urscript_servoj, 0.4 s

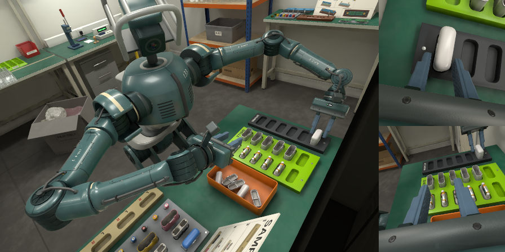R joints 91 60 -87 119 144 -37 122, 393 -46 189, 1 94 -33, 100 0 1, 36. L joints 102 50 -120 66 -35 70 -91, 550 288 35, 1 -61 -79, -100 0 -1, 32. Torso joints 265. Base. Camera 667 -430 643, -59 50 -63, 73 67 -15
servoj([1.5800, 1.0540, -1.5200, 2.0826, 2.5124, -0.6544, 2.1373]) # right
rq_move(171) # right
servoj([1.7845, 0.8732, -2.1001, 1.1564, -0.6062, 1.2201, -1.5820]) # left
rq_move(180) # left
set_torso([0.265])
set_base([0.000, 0.000, 0.0000])

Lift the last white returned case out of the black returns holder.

servoj([1.7804, 0.8721, -2.0984, 1.1524, -0.6063, 1.2198, -1.5851]) # left
rq_move(254) # left
set_base([0.000, 0.000, 0.0001])
